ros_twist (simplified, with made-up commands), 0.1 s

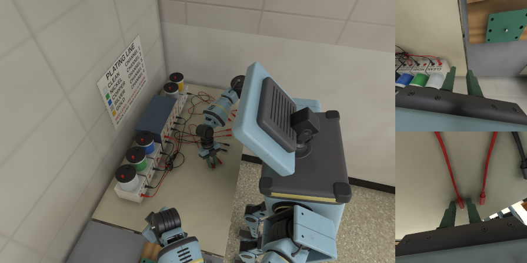R 360 -146 15, -32 28 -90, -66 -75 0, 25. L 495 301 222, 40 -14 -90, 34 94 0, 26. Base. Camera 265 535 1109, 17 -62 -77, -96 -27 1

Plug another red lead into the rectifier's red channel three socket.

right_twist: {linear: {x: 0.000, y: 0.000, z: 0.000}, angular: {x: 0.00, y: 0.00, z: 0.00}}
right_gripper: {position: 0.026}
left_twist: {linear: {x: 0.000, y: 0.000, z: 0.000}, angular: {x: 0.00, y: 0.00, z: 0.00}}
left_gripper: {position: 0.026}
cmd_vel: {linear: {x: 0.000, y: 0.000}, angular: {z: 0.00}}
